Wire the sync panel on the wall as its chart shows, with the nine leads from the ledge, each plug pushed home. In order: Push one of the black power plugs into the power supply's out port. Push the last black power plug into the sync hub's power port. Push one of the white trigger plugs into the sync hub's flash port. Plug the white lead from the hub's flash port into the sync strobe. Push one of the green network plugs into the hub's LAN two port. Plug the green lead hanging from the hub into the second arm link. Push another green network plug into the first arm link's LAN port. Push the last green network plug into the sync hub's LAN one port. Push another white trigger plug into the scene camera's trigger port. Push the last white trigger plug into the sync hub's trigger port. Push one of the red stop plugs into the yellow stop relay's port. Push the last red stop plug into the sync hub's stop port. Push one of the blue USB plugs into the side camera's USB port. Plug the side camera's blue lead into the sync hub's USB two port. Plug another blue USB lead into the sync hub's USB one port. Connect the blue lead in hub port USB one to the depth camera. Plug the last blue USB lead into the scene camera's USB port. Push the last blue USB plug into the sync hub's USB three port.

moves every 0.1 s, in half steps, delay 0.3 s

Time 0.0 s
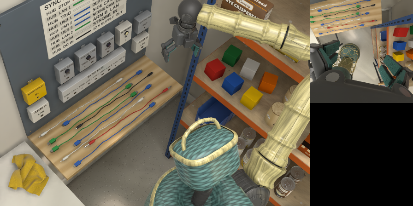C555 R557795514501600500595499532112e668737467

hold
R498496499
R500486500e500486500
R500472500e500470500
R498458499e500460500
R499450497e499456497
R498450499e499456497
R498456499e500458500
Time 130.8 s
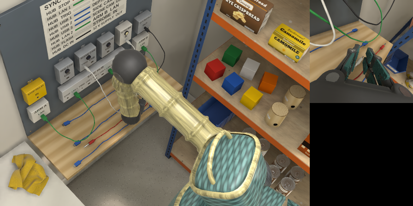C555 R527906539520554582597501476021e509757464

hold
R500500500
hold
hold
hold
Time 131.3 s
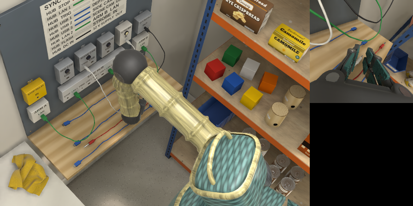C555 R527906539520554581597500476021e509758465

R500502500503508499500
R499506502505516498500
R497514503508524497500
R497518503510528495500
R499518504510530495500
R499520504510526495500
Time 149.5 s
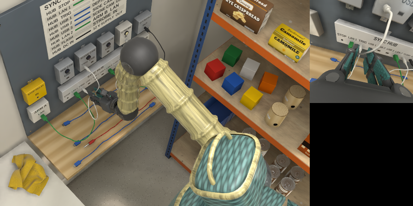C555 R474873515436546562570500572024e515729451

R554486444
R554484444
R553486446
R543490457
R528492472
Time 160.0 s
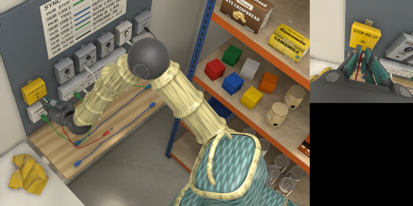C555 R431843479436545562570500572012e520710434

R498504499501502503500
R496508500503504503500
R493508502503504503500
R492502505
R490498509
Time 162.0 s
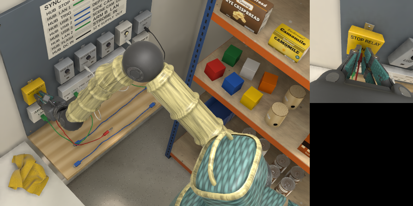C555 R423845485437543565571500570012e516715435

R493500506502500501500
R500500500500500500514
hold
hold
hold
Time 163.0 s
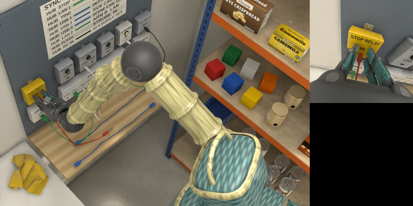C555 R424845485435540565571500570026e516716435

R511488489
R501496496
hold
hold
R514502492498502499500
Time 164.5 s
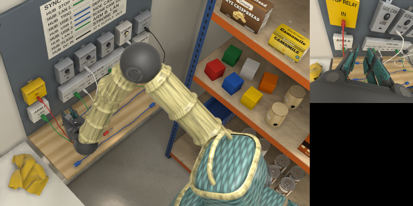C555 R452857474462545580590500543023e515716435

R562584505498538499500
R561588513496538499500
R560590521496538499500
R558590527496536500500
R552584531494534500500
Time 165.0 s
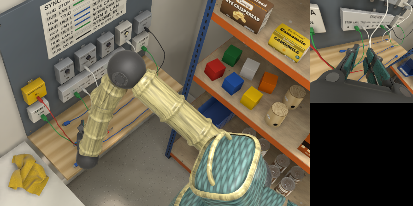C555 R470880475492548587600501509023e506735443

R543574538494528500500
R533562543493520502500
R521542534493512502500
R509520521
R503508510497502501500
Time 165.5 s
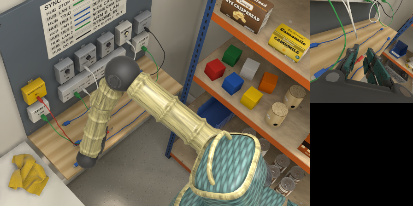C555 R484902484518552583598500478023e503756455

hold
hold
hold
R500502500503504499500
R499504502503512497500
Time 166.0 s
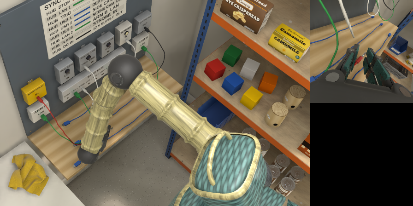C555 R486907489522555581597500474023e505761461

R499508504505520498500
R498514506508528497500
R499516504510532495500
R499514504510530495500
R499514504508526497500
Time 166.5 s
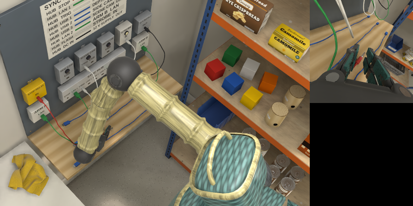C555 R486908489531552580593500464023e504764461

R500518504505520498500
R500520504503510499500
R501520503
R500514500
R500510500500500500500
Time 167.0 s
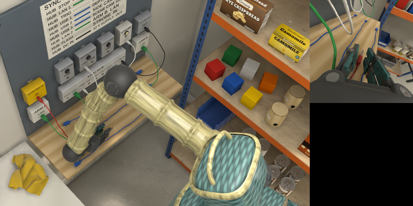C555 R485912491550546573582500443023e502775462

hold
R502504501
R502504501500500500490
R502504501500500500490
R502504501500500500490
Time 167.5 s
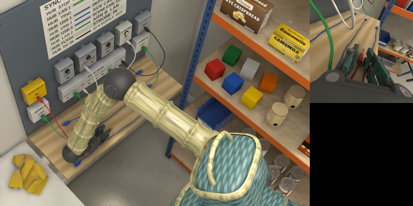C555 R485915491552545573582500442023e501779462

R502504501499500502493
R500504500499500502493
R500504500500500500493
hold
hold
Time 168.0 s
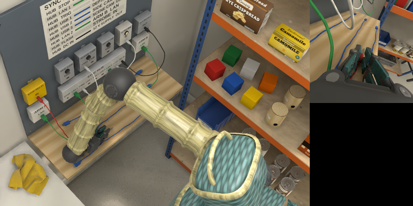C555 R485915491552545573582501442013e501779462

hold
R500496500
R499486497499496502500
R494472489500490500500
R487460478500482500500
R477454465500474500500
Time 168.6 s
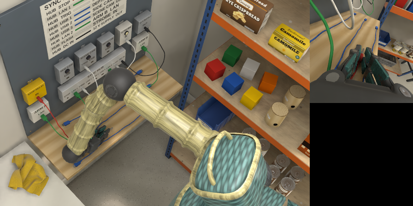C555 R485915491552544573581500442013e501779462

R469454458500466500500
R464452456501464498500
R463452464501464498500
R463454475500464500500
R463456485500462500500
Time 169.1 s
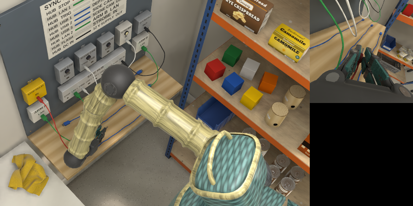C555 R482906485539545580590501456013e500767455

R463458501500462500500
R465460512500462500500
R469462524500462500500
R472466534500462500500
R473470541500462500500
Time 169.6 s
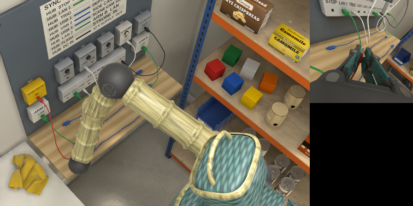C555 R472894478509545589599500490013e499752446

R474474546500464500500
R477476547500464500500
R479478548500462500500
R483482545499462502500
R483484543499462502500
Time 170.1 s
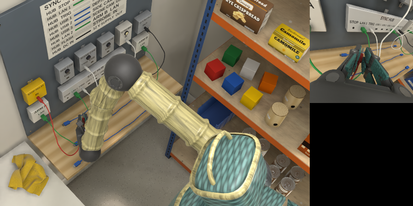C555 R463885486478545587597499525013e504742446

R485486539500462500500
R487488534500462500500
R487490527500462500500
R491492522500466500500
R494496515498476499500
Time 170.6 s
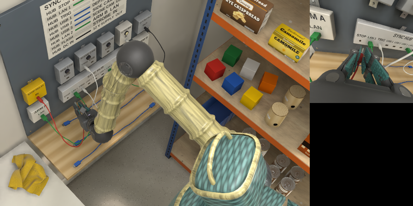C555 R457879499448545573581499559013e513736456

R497498507499484502500
R497498503499492502500
hold
hold
R500500500
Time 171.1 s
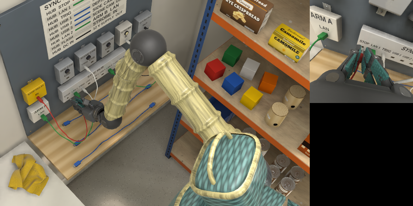C555 R455878504431545556563499578013e522735466

R500500500500498500500
hold
R500500500500500500500
hold
hold
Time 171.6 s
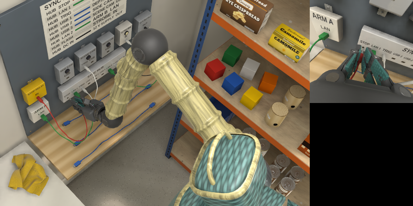C555 R455878504430545555561500579013e523735467

R497506501503508503500
R494512504506514507500
R492510503
R490504505
R490498509
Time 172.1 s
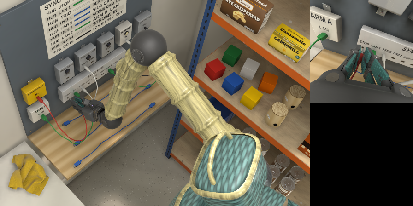C555 R455879505431543558564500576013e522736467

R489498511
R492498510
hold
hold
hold
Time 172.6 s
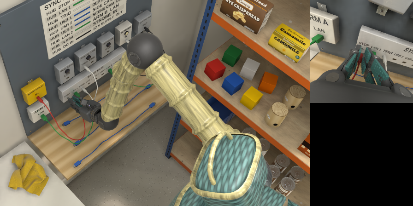C555 R452879506432542560566500575013e519739466

R497500503
R493500508
R493500506
hold
hold
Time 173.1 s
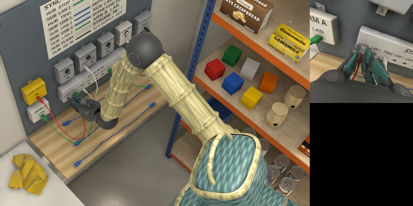C555 R451879507432542560566500575013e519739466

R491500507
R486500514
R482500519501502503500
R483500517
R479500522504500501500
R476500523505500504500
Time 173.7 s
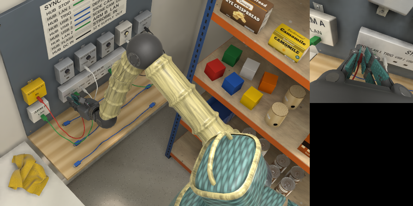C555 R450879509432542560566500575013e519739466

R485500516508500507500
R489500513511500511500
R487500512509500510500
R487500512
hold
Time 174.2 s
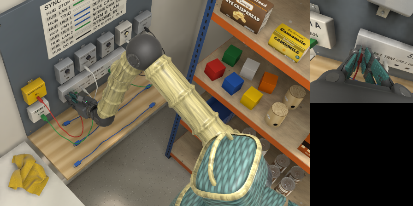C555 R448880511432541561567500575013e518741467

hold
R493500506502500501500
R497500501500500500513
R500500500
hold
hold
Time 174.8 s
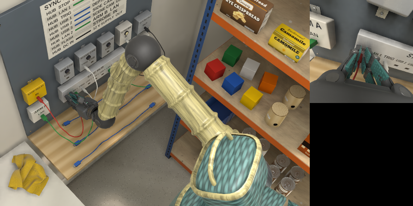C555 R448880511431537562567500575013e518742467

R501498496
R508492490
R517482483
R532472467
R549470452
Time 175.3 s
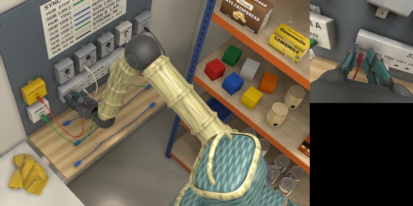C555 R448880511431537562567500575026e518742467

R562472440
R569476433e514466491
R571478429e513470490
R570478431
R559482443
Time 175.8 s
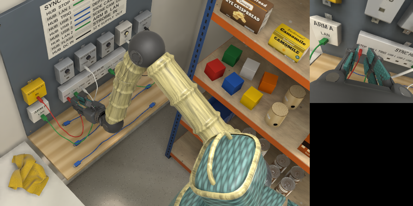C555 R458873501431537562566500575026e521734464

R542488458
R521494478
hold
hold
hold
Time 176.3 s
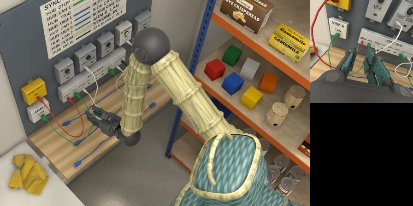C555 R475868485431537562567500575026e523727461

hold
R512506502
R528514506499496497500
R549528517497492497500
R568540529495490496500
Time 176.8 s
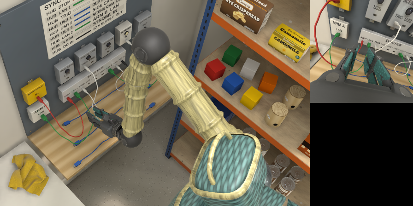C555 R476868484431537562567500575026e523727461

R571550538496486494500
R563556548496484494500
R549562556496482494500
R534564562497478497500
R512566567499476497500
